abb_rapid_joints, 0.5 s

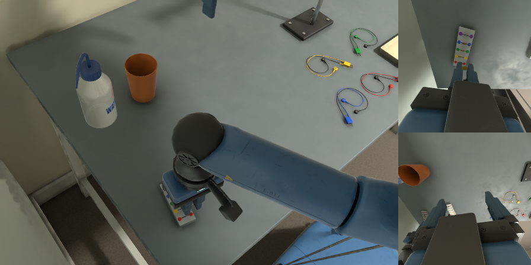R joints -24 54 39 0 -93 24, 657 45 223, 0 0 -100, 0 -100 0, 94. L joints 23 1 92 0 -94 -38, 416 360 53, 0 -1 -100, -24 -97 0, 14. Torso joints 790. Camera 228 581 707, 37 -43 -82, -69 -72 7
T_ROB_R: MoveAbsJ [-24.3,53.8,38.9,0.0,-92.6,24.3], vmax, fine, tool0;
T_ROB_R: g_MoveTo 94.0;
T_ROB_L: MoveAbsJ [23.5,1.4,92.3,0.4,-93.7,-37.5], vmax, fine, tool0;
T_ROB_L: g_MoveTo 13.5;
Set_torso [789.8];

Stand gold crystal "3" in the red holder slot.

T_ROB_R: MoveAbsJ [-24.3,53.8,38.7,0.0,-92.6,24.3], vmax, fine, tool0;
T_ROB_L: MoveAbsJ [25.3,2.1,89.5,0.0,-91.7,-41.9], vmax, fine, tool0;
T_ROB_L: g_MoveTo 11.4;
